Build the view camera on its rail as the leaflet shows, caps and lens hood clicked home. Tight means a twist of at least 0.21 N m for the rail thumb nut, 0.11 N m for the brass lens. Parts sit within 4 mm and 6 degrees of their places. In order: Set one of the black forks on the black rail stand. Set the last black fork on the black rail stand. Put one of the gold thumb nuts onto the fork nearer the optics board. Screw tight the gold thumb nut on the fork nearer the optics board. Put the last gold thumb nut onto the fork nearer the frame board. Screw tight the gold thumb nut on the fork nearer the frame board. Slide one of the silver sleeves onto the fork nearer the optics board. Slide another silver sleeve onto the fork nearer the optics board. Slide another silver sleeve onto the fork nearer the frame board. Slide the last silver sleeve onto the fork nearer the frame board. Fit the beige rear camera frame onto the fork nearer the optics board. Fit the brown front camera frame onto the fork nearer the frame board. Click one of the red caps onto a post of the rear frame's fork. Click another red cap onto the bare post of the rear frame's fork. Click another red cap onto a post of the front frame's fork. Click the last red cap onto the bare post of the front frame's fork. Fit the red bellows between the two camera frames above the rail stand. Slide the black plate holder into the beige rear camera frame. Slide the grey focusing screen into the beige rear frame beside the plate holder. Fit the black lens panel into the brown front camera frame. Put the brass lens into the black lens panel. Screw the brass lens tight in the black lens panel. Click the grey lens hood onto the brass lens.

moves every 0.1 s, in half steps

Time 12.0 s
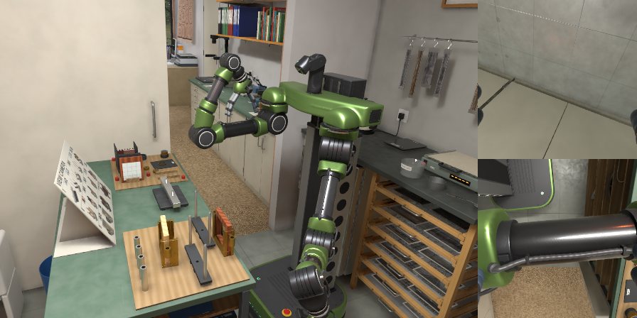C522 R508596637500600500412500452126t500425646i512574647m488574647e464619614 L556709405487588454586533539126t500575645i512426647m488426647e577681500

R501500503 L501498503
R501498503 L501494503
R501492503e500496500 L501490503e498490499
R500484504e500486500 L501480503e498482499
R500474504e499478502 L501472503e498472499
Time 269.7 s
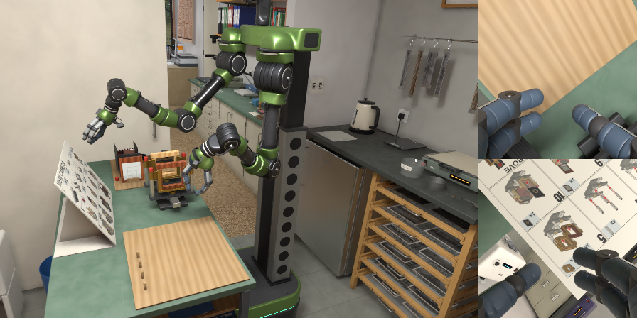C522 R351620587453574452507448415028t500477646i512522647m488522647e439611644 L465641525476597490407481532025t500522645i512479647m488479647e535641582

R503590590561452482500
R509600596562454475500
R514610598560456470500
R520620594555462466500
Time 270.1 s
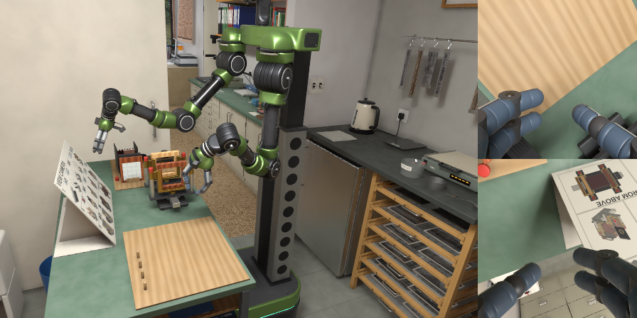C522 R351635600472591469525475406028t500477646i512522647m488522647e438612647 L465641525476597490407481532025t500522645i512479647m488479647e535642582

R525626588549470464500
R527626571539482468500
R528618552528492474500
R525594534516498483500
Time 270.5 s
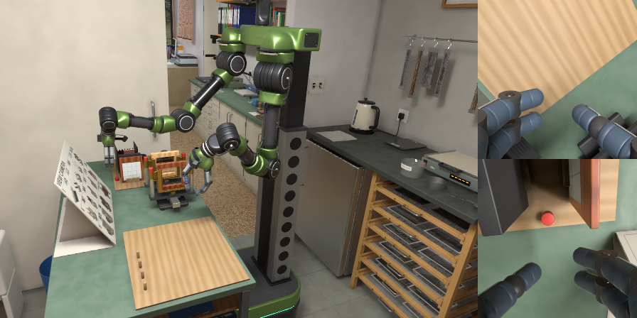C522 R356659616497600494538495408028t500477646i512522647m488522647e437613649 L465641525476597490407481532025t500522645i512479647m488479647e535642582

R520564519509502489500
R513534510
R507514505
hold
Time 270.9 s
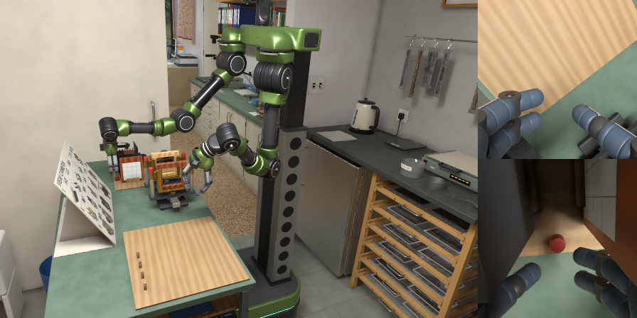C522 R359668618502600498537497407028t500477646i512522647m488522647e437613649 L465641525476597490407481532025t500522645i512479647m488479647e535641582

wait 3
R502498501
hold
R503498499
hold
hold
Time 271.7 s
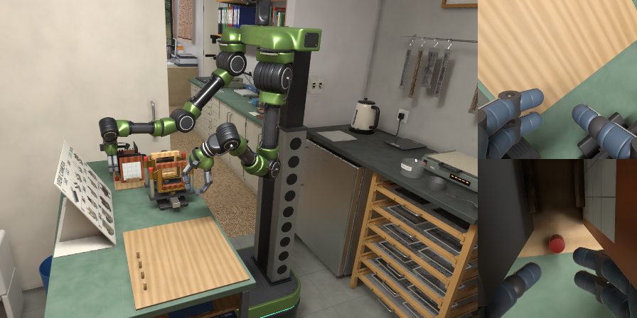C522 R359668618502600498537497407028t500477646i512522647m488522647e438613649 L465641525476597490407481532025t500522645i512479647m488479647e535641582

hold
R504510502
R504524502
R504536502
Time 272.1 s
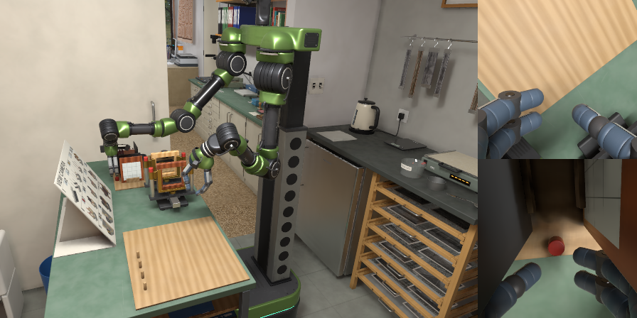C522 R359671618502600498537497407028t500477646i512522647m488522647e438613649 L465641525476597490407481532025t500522645i512479647m488479647e535641582

R503542503
R501538503
R503530503
R502518501
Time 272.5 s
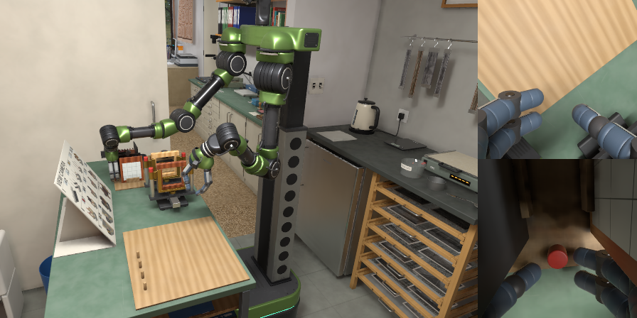C522 R359677618502600498537497407028t500477646i512522647m488522647e437613649 L465641525476597490407481532025t500522645i512479647m488479647e535642582

hold
hold
Rt500505500i500496500m500495500
Rt500506500i500495500m500494500
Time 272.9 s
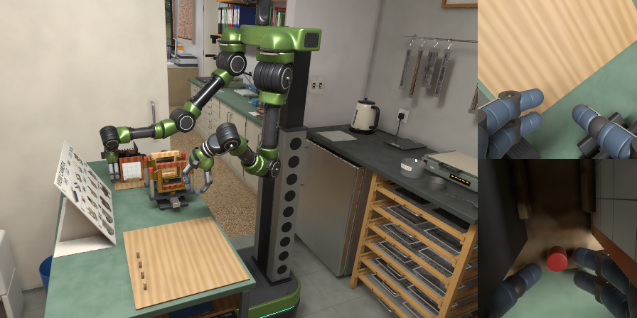C522 R359677618502600498537497407025t500479646i512521647m488520647e437613649 L465641525476597490407481532025t500522645i512479647m488479647e535641582

Ri500495500
Rt500506500i500495500m500494500
Rt500506500i500495500m500494500
Rt500506500i500495500m500494500
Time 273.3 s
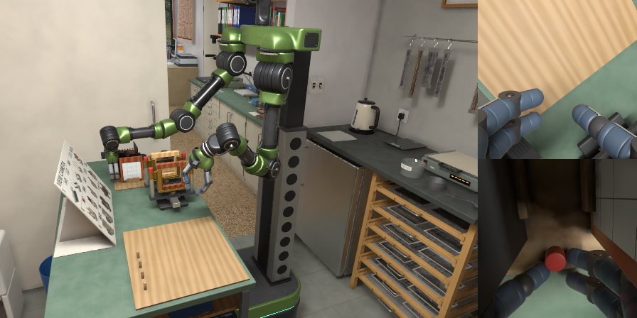C522 R359678618502600498537497407012t500486646i512515647m488513647e437613649 L465641525476597490407481532025t500522645i512479647m488479647e535641582

Rt500506500i500495500m500494500
Rt500501500i500500499m500494500
Rt500500499i500500499m500494499
Rt500504498i500497499m500499499
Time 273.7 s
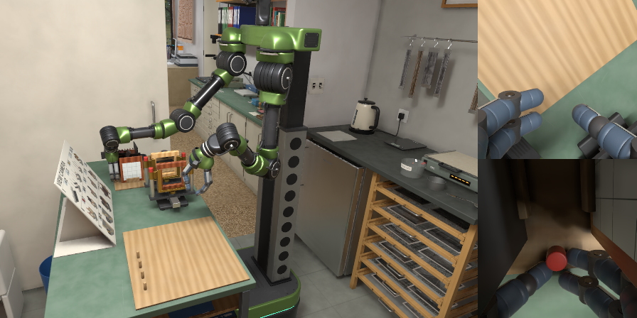C522 R359677618502600498537497407007t500487646i512516647m488507647e437613649 L465641525476597490407481532025t500522645i512479647m488479647e535641582

Rt500507497i500493498m500498498
Rt500510497i500491498m500497498
Rt500510497i500490497m500495498
Rt500508497i500489497
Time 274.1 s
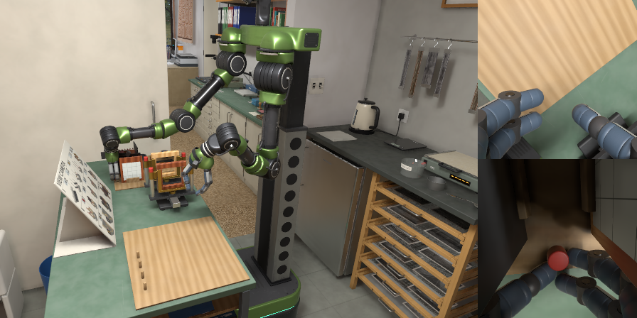C522 R359678618502600498537497407002t500491645i512516647m488504645e437613649 L465641525476597490407481532025t500522645i512479647m488479647e535642582

R503496503t500505498m500499499
R501488503t500502499i500491497m500502501
R502476501t500501500i500494498m500503501
R496456498499500502500
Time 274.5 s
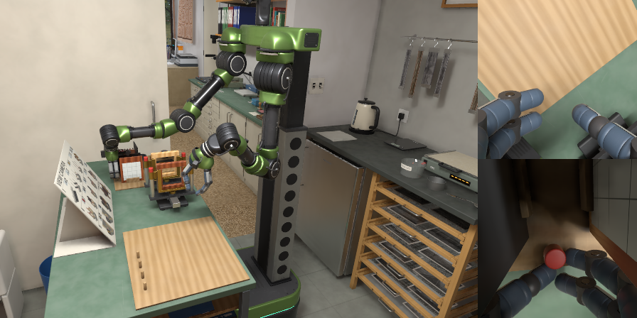C522 R359676618502600498537497407001t500491645i512514647m488504645e438613649 L465641525476597490407481532025t500522645i512479647m488479647e535642582

R493436495498500504500
R483424489498500506500
R477424487497500507500
R477438487
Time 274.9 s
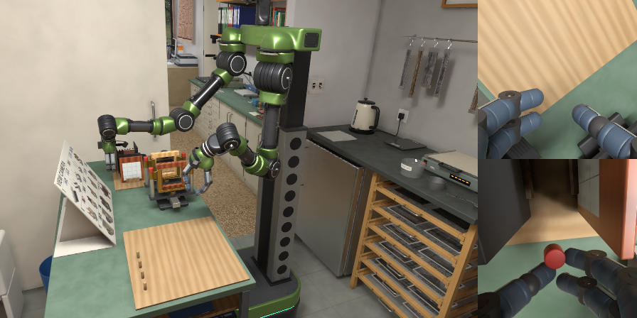C522 R356663616498600496537497407002t500490645i512514647m488506645e437612648 L465641525476597490407481532025t500522645i512479647m488479647e535641582

R482458491497500503500
R491476494
hold
hold
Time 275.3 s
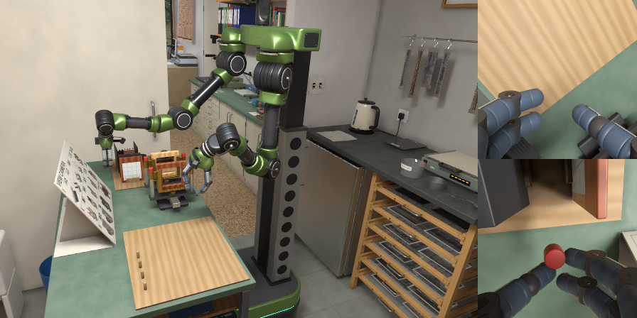C522 R354659615498600495537496407002t500490645i512514647m488506645e435610647 L465641525476597490407481532025t500522645i512479647m488479647e535642582

hold
hold
R501496503 L502496501
R501488503e498486499 L502486501e499488497
R501474503e498472499 L502472501e498474499
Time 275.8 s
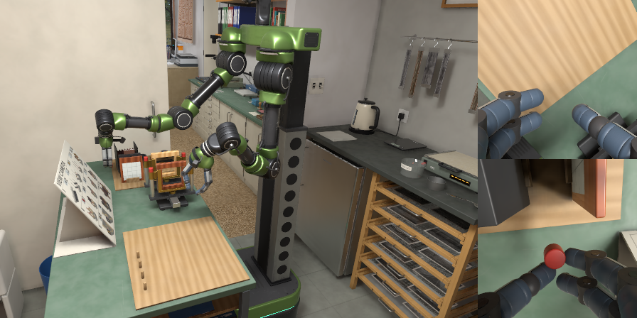C522 R354658615498600495537496407002t500490645i512514647m488506645e435609647 L465640525476597490407481532025t500522645i512479647m488479647e535641582

R501458503e498456499 L501456503e498458499
R503444503e498448499 L501444503e497450497
R504434502e498444499 L501436503e494446493
R504434502e497442497 L502436501e495446491
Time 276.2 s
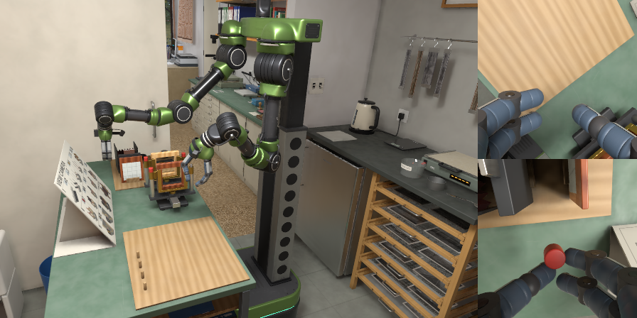C522 R354649615498600495537496407002t500490645i512514647m488506645e435602647 L465631525476597490407481532025t500522645i512479647m488479647e535634581

R502440501e497442497 L502440501e496446494
R501444503e496444498 L502444501e497446497
R501448503e498444499 L501448503e500448500
R501448503e498444499 L503448503e500448500
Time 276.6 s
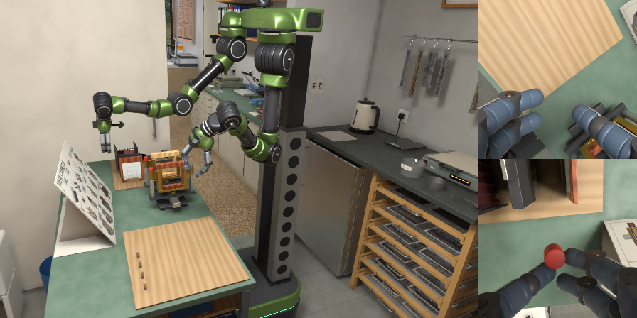C522 R354640615498600495537496407002t500490645i512514647m488506645e435593647 L465621525476597490407481532025t500522645i512479647m488479647e534624581

R501448503e498446499 L503448503e500448500
R502446501e498446499 L504446502e499448497
R502448501e498446499 L502448501e499448497
R504448502e498446499 L502448501e499448497
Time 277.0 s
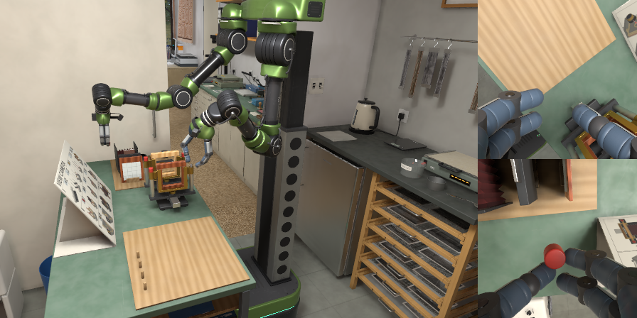C522 R354631615498600495537496407002t500490645i512514647m488506645e435584647 L465613525476597490407481532025t500522645i512479647m488479647e535616581

R503446503e498446499 L501448503e499448497
R503448503e498446499 L501448503e500448500
R501450503e498444499 L501450503e500448500
R501458503e498444499 L502458501e504448506
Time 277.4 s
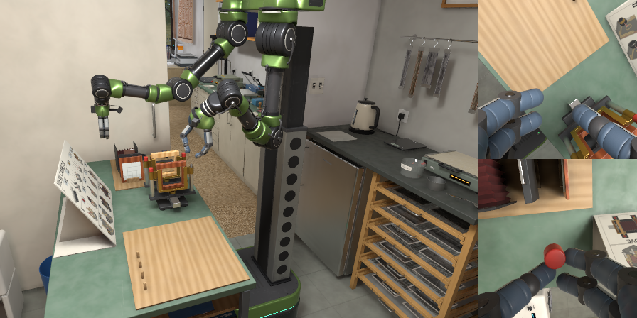C522 R354622615498600495538496407002t500490645i512514647m488506645e435575647 L465604525476597490407481532025t500522645i512479647m488479647e535607581

R502470501e498456499 L502470501e504460506
hold
hold
hold
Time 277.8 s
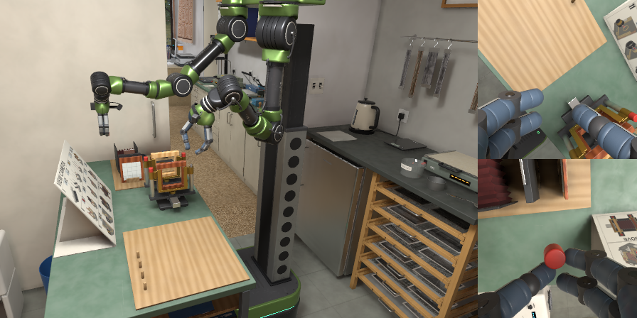C522 R354620615498600495537496407002t500490645i512514647m488506645e435570647 L465602525476597490407481532025t500522645i512479647m488479647e535602582

R508496501494502509500
R519496497489504517500
R541500491476510527500
R562502484463516537500
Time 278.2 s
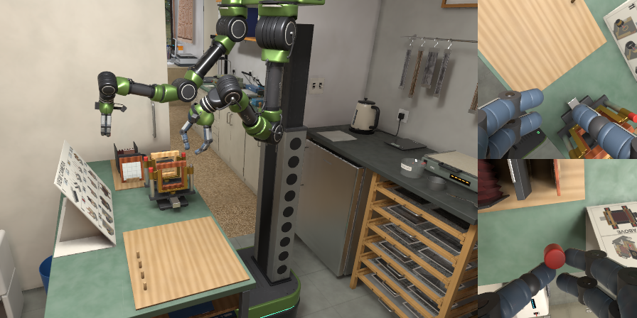C522 R357620613487598487535492407002t500490645i512514647m488506645e440576650 L465602525477597490407481532025t500522645i512479647m488479647e535602582

R582504479452526539500i500494497
R594502476446534538500t500503499i500493497m500499500 L503498503
R596502472440540530500t500504499i500492497
R594504471439544523500t500505498m500498499
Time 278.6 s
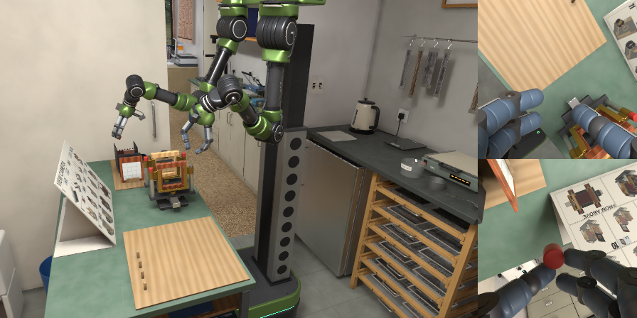C522 R370620609464587466522472407002t500490646i512513646m488505645e461592660 L465602525476597490407481532025t500522645i512479647m488479647e535602582

R591504472438548516500t500506497i500492497m500498499
R589504473438550509500t500508496i500493498m500497499
R587504473439552501500m500497499
R584504474441554496500t500499502i500502502m500501502
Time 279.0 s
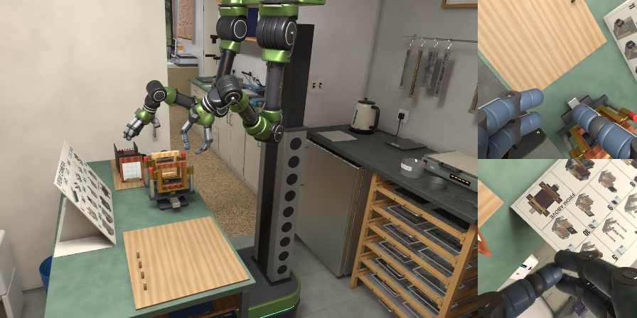C522 R385621603446568450500441419000t500495643i512506644m488504645e477599670 L465602525476597490407481532025t500522645i512479647m488479647e535602582

R580504472444556490500t500500503i500500503m500500502
R578504471443556486500t500500502i500499502
R576502472445556480500i500497501
R575502474447556476500t500503499i500498499m500497499
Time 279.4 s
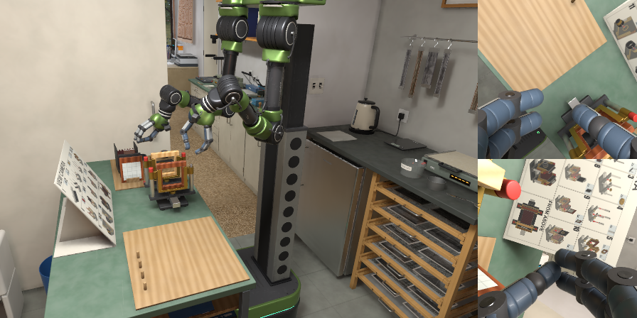C522 R399621597432555451468418452000t500494646i512506647m488505647e486601677 L465602525476597490407481532025t500522645i512479647m488479647e535602582

R562500480460546477500t500505498i500497498m500495498
R539500488476528486500t500506497i500496498m500495498
R517500496t500503499i500499499m500497499
Rt500502499m500498499
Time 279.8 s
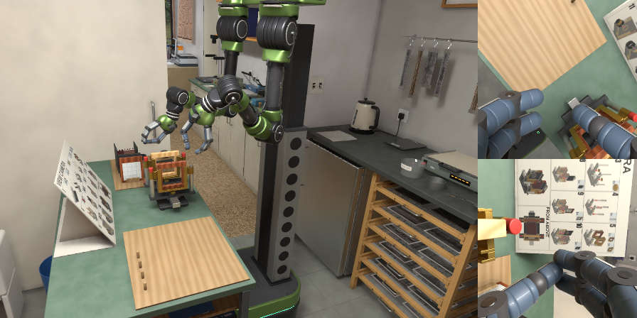C522 R406621595429554455455416470000t500496645i512505646m488504647e489601679 L465602525476597490407481532025t500522645i512479647m488479647e535602582

hold
Ri500499500
hold
hold
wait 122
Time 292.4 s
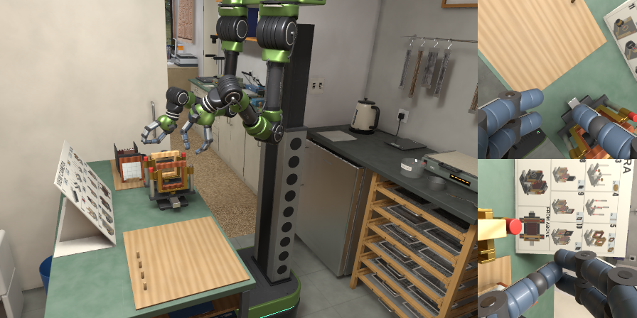C522 R405621595429554454455416470000t500496645i512506646m488504647e489601679 L465602525476597490407481532025t500522645i512479647m488479647e535602582

B492500500
B478500500
B466501500
B465501500
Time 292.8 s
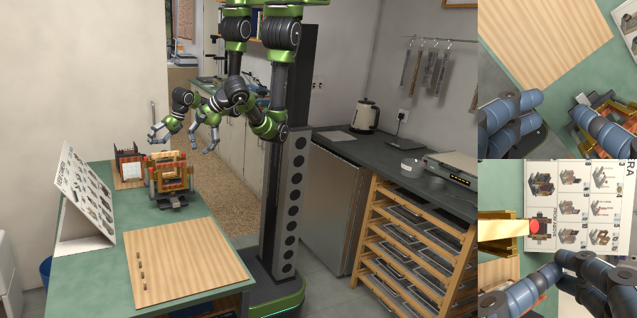C522 R414622598429554454455416470000t500496645i512506646m488504647e497601683 L473602528477597490407481532025t500522645i512479647m488479647e543602585

B475500500
hold
hold
hold
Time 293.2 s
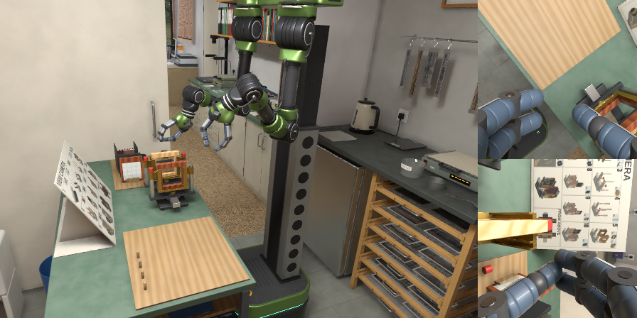C522 R420621601429553454456416470000t500496645i512506646m488504647e503601685 L480601531476597490407480532025t500522645i512479647m488479647e549602587

hold
hold
hold
hold
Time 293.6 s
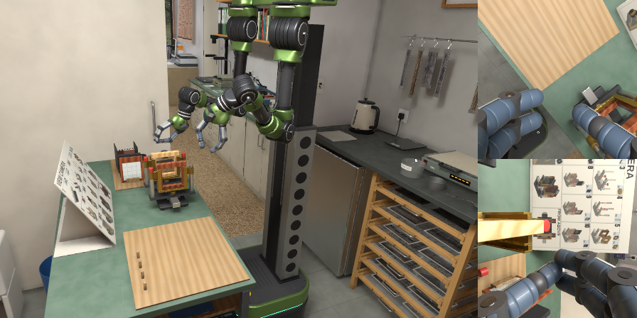C522 R419621600429554454455416470000t500496645i512506646m488504647e503601685 L478601530476597490407481532025t500522645i512479647m488479647e548602587

hold
hold
hold
hold
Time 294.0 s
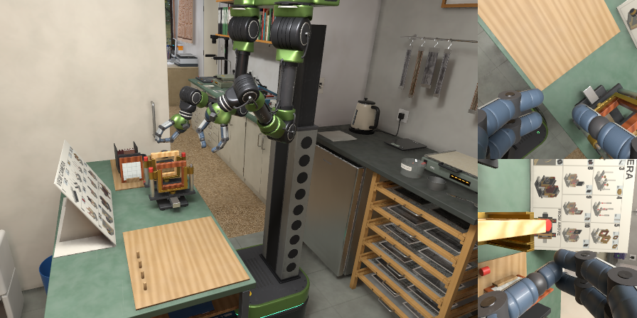C522 R419622600429554454455416470000t500496645i512506646m488504647e503601685 L478602530477597490407481532025t500522645i512479647m488479647e549602587

hold
hold
hold
hold
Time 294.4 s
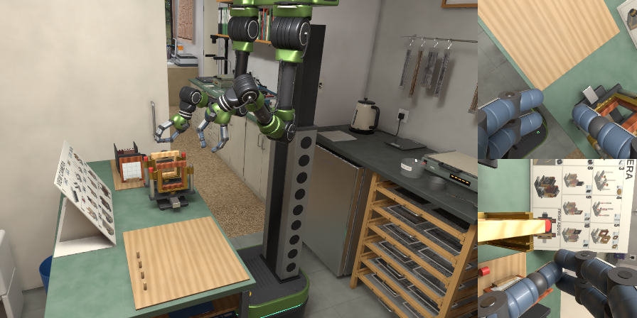C522 R419621600429554454455416470000t500496645i512506646m488504647e503601685 L478601530476597490407481532025t500522645i512479647m488479647e548602587

hold
hold
hold
hold
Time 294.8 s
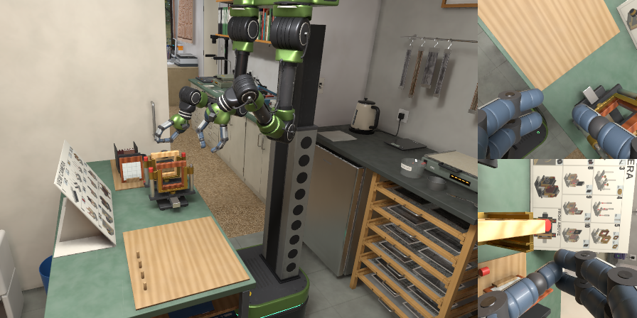C522 R419622600429554454455416470000t500496645i512506646m488504647e503601685 L478602530477597490407481532025t500522645i512479647m488479647e548602587

hold
hold
R501488503499502497500
R496474505498506495500t500497500i500503500m500502500
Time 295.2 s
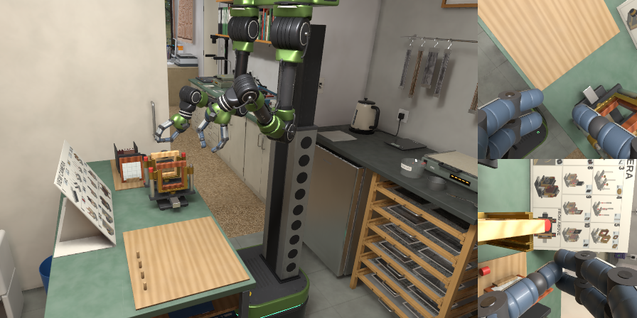C522 R419621600429554455455416470000t500496645i512506646m488504647e503601685 L478602530476597490407481532025t500522645i512479647m488479647e548602587

R481458516496514490500t500489500i500510500m500511500
R463452528494522483500t500483500i500514500m500516500
R444466542490532477500i500513500
R434492551486538471500
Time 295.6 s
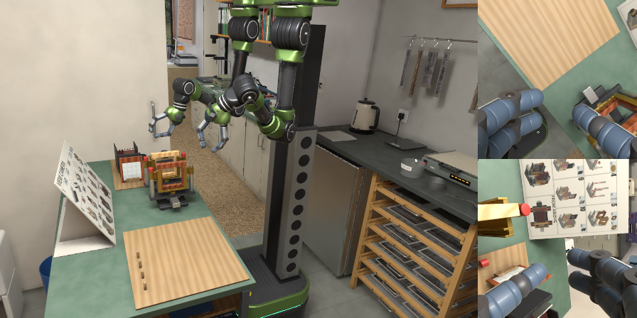C522 R412614605430560462442420481021t500480645i512518646m488518647e498601680 L478602530476597490407481532025t500522645i512479647m488479647e548602587

R437534548481546466500m500504500
R447568539477550465500
R462592525472554463500
R476604516467556463500
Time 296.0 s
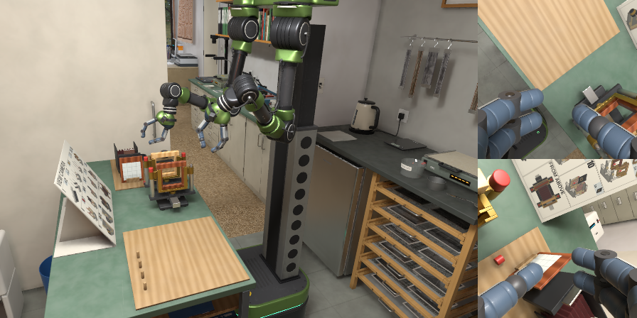C522 R403626611434570473426434511025t500478645i512521646m488520647e493600679 L478602530476597490407481532025t500522645i512479647m488479647e548602587

R486610507464558466500
R494614504463558470500
R497620501459558475500
R497626501457556478500
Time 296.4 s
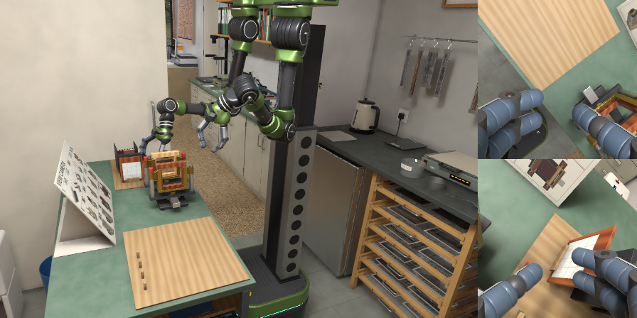C522 R401646611439576479426455550025t500478645i512521646m488521647e493600681 L478602530476597490407481532025t500522645i512479647m488479647e549602587

R499624502460548482500
R499614502467540486500
R499588502477528493500
R499560502486518498500
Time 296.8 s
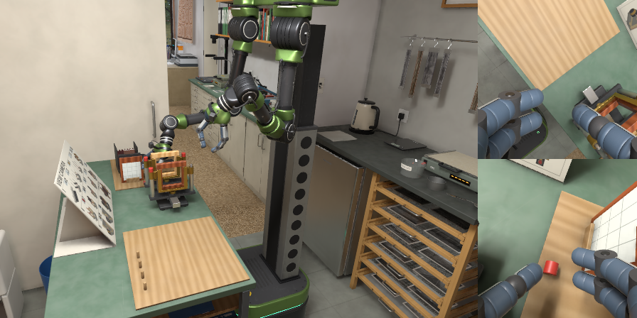C522 R401665611440577479437471572025t500478645i512521646m488521647e494600682 L478602530476597490407481532025t500522645i512479647m488479647e549602587

R502532501491508501500
hold
hold
R502500501500500500500
hold
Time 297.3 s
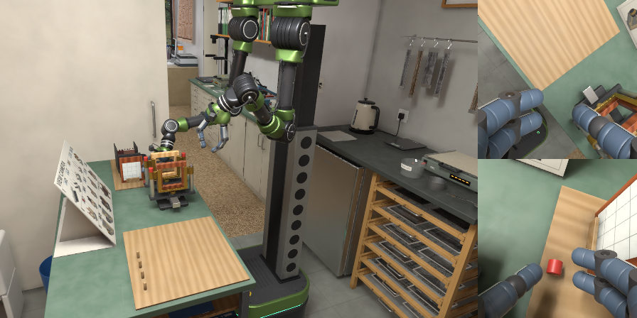C522 R401667611440577478439473574025t500478645i512521646m488521647e495600682 L478602530476597490407481532025t500522645i512479647m488479647e549602587

hold
R496510500
R488522497501498498500
R484536496
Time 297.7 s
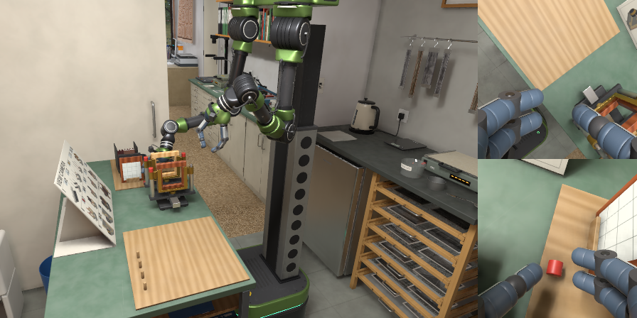C522 R400669611440577478438473574025t500478645i512521646m488521647e493600681 L478602530476597490407481532025t500522645i512479647m488479647e548602587

R483542495
R488540497
R490530498
R496518498
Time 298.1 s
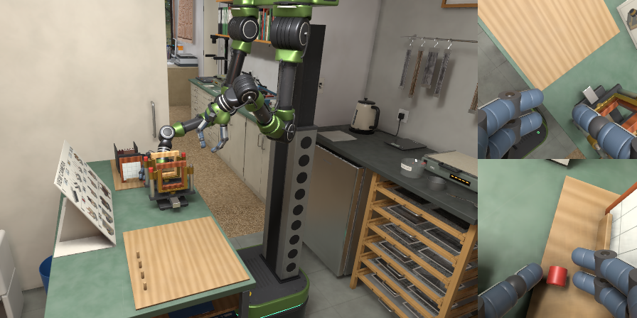C522 R397676610441577478438473574025t500478645i512521646m488521647e489599679 L478602530476597490407481532025t500522645i512479647m488479647e548602587

hold
hold
Rt500503500i500496500m500496500
Rt500504500m500495500
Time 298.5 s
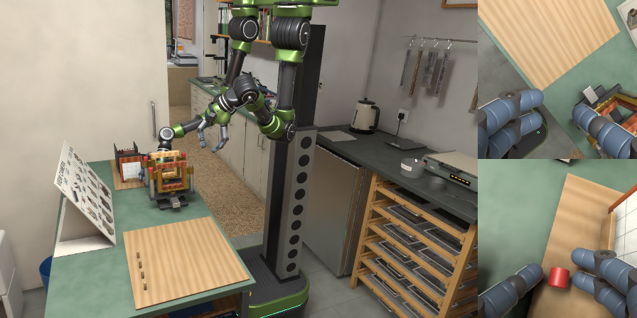C522 R397677610441577478438473574023t500479645i512520646m488519647e488599678 L478602530476597490407481532025t500522645i512479647m488479647e549602587

Rt500504500i500496500
Rt500504500i500495500m500495500
Rt500504500m500495500
Rt500504500i500496500m500495500
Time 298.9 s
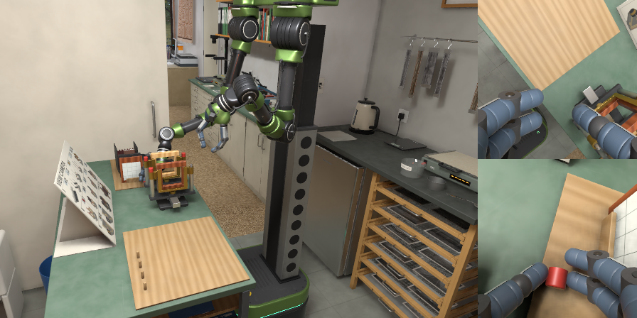C522 R397677610441577478438473574014t500483645i512515646m488514647e488599678 L478602530476597490407481532025t500522645i512479647m488479647e549602587

Rt500499500i500495500m500495500
Rm500500499
Ri500495500m500500499
R501500503i500495500
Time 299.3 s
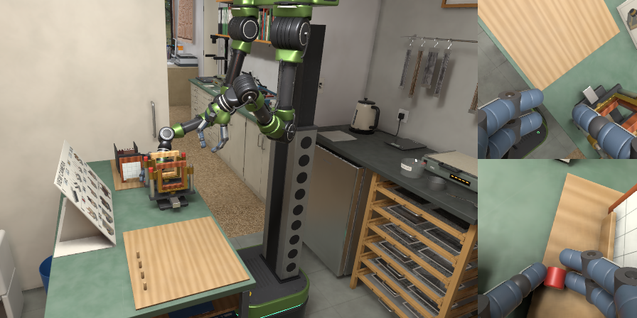C522 R397677610441577478438473574012t500482645i512511646m488513646e488599678 L478602530476597490407481532025t500522645i512479647m488479647e549602587

Ri500495500
Ri500495500
Rt500503499i500498499m500498499
Rt500509497i500495497m500493498
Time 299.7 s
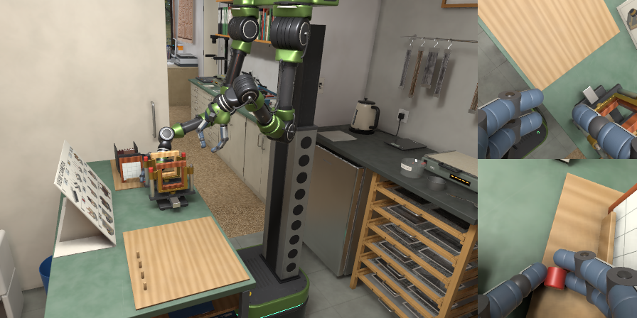C522 R397677610441577478438473574009t500483645i512505646m488513646e488599678 L478602530476597490407481532025t500522645i512479647m488479647e549602587

Rt500514495i500492496m500490497
Rt500514494i500493496m500490496
hold
Rt500512495i500498499m500488495
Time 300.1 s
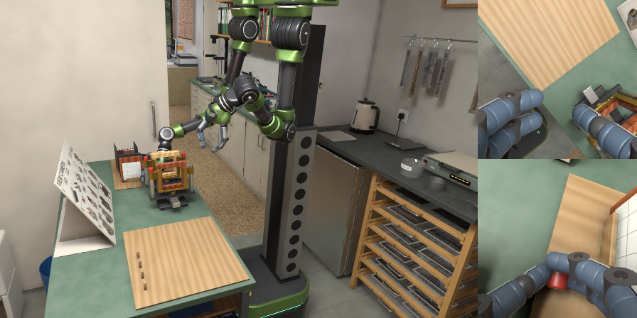C522 R397677610441577478438473574001t500487643i512499642m488513646e488599678 L478602530476597490407481532025t500522645i512479647m488479647e549602587

R501498503t500507498i500500501m500488496
R501490503t500501500i500503502m500490497
R502480501t500500501i500504502m500491497
R502472501
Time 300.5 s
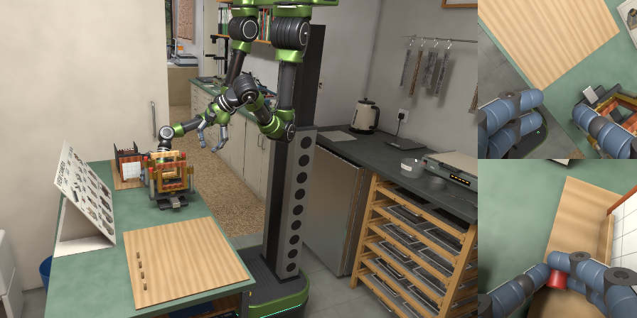C522 R397675610441577478438473574004t500486645i512501644m488513647e488599678 L478602530476597490407481532025t500522645i512479647m488479647e549602587

R502468501t500503499
R502468501m500493498
R500470500
R501480503
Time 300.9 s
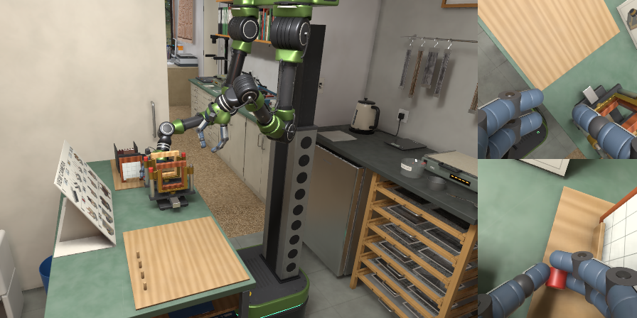C522 R397670610441577478438473574005t500485645i512502644m488513647e490599679 L478602530476597490407481532025t500522645i512479647m488479647e549602587

hold
hold
R502498501
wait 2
Rt500502499m500496498
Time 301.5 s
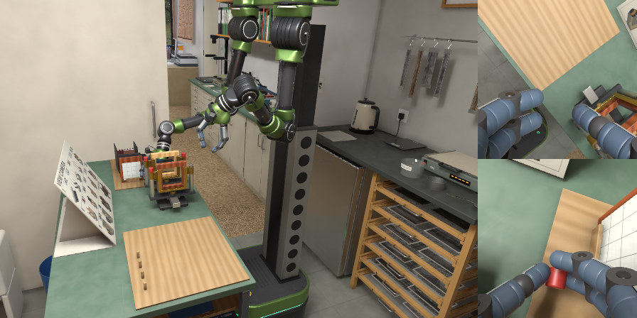C522 R397670610441577478438473574005t500485645i512502644m488513647e490599680 L478602530476597490407481532025t500522645i512479647m488479647e549602587

Rt500501500m500499500
Rt500498500i500502500m500502500
hold
Rt500499500
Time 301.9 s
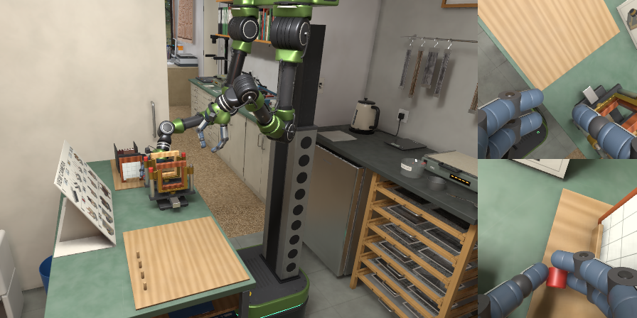C522 R397670610441577478438473574008t500484645i512503644m488514647e490599680 L478602530476597490407481532025t500522645i512479647m488479647e549602587

hold
hold
Rt500503500i500500502m500494499
hold
